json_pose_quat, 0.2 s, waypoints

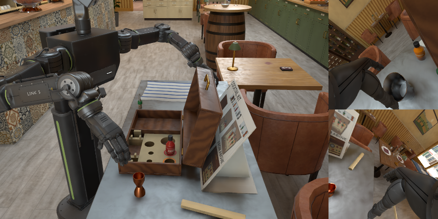R 574 -394 256, 0 0 -100, 100 0 0, 81, tips 13 -10 103, 18 89 104, 3 90 105, -11 90 102, -24 88 86. L 455 418 150, 0 0 -100, -87 -48 0, 81, tips 12 10 103, 20 -86 105, 6 -90 106, -8 -34 55, -18 -32 50. Base. Camera 1035 -824 694, -50 74 -45, 83 56 -1
{"right": {"position": [0.574, -0.394, 0.256], "rotation": [0.001, -0.707, -0.707, 0.001], "gripper": 0.081, "thumb": [0.013, -0.010, 0.103], "index": [0.018, 0.089, 0.104], "middle": [0.003, 0.090, 0.105], "ring": [-0.011, 0.090, 0.102], "little": [-0.024, 0.088, 0.086]}, "left": {"position": [0.455, 0.418, 0.150], "rotation": [0.000, 0.862, -0.508, 0.001], "gripper": 0.081, "thumb": [0.012, 0.010, 0.103], "index": [0.020, -0.086, 0.105], "middle": [0.006, -0.090, 0.106], "ring": [-0.008, -0.034, 0.055], "little": [-0.018, -0.032, 0.050]}, "base": [0.000, 0.000, 0.000]}

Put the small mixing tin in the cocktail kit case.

{"right": {"position": [0.575, -0.394, 0.256]}, "left": {"position": [0.452, 0.418, 0.112], "thumb": [0.012, 0.010, 0.104], "index": [0.020, -0.089, 0.104]}, "base": [0.000, 0.001, 0.000]}
